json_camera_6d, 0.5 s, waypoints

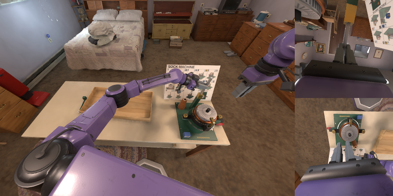R 397 -19 429, 0 61 79, -99 12 -10, 14. L 355 -75 613, 94 23 24, 4 -79 61, 11. Base. Head 18 52. Camera 1477, 0 -61 -79
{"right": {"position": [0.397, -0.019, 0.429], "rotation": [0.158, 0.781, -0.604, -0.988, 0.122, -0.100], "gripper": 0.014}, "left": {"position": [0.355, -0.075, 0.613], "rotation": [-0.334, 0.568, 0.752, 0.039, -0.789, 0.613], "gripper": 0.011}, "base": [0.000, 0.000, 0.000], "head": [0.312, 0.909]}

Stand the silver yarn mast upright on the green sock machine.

{"right": {"position": [0.397, -0.020, 0.429], "rotation": [0.158, 0.781, -0.604, -0.988, 0.122, -0.099], "gripper": 0.014}, "left": {"position": [0.354, -0.063, 0.628], "rotation": [-0.337, 0.567, 0.752, 0.040, -0.789, 0.613], "gripper": 0.000}, "base": [0.000, 0.000, 0.001], "head": [0.312, 0.909]}
